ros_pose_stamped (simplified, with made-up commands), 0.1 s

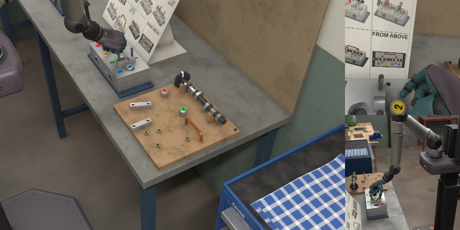R 528 143 73, 20 37 -91, 90 -43 2, 22, tips 15 21 124, 15 72 125, 7 44 72, -10 40 63, -22 40 56. Base. Camera -12 -1066 971, 41 60 -69, 84 -53 3
pose: {position: {x: 0.5275, y: 0.1427, z: 0.0726}, orientation: {x: -0.823, y: -0.525, z: -0.187, w: 0.106}}
gripper: {position: 0.0220}
thumb: {thumb_x: 0.0154, thumb_y: 0.0210, thumb_z: 0.1241}
index: {index_x: 0.0151, index_y: 0.0724, index_z: 0.1253}
middle: {middle_x: 0.0065, middle_y: 0.0436, middle_z: 0.0721}
ring: {ring_x: -0.0100, ring_y: 0.0405, ring_z: 0.0629}
little: {little_x: -0.0216, little_y: 0.0398, little_z: 0.0559}
base: {forward: 0.0000, left: 0.0000, turn_left: 0.000}

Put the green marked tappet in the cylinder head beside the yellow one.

pose: {position: {x: 0.5276, y: 0.1430, z: 0.0827}, orientation: {x: -0.822, y: -0.530, z: -0.182, w: 0.103}}
gripper: {position: 0.0219}
thumb: {thumb_x: 0.0154, thumb_y: 0.0216, thumb_z: 0.1242}
index: {index_x: 0.0151, index_y: 0.0718, index_z: 0.1252}
middle: {middle_x: 0.0066, middle_y: 0.0436, middle_z: 0.0741}
ring: {ring_x: -0.0100, ring_y: 0.0405, ring_z: 0.0649}
little: {little_x: -0.0215, little_y: 0.0397, little_z: 0.0574}
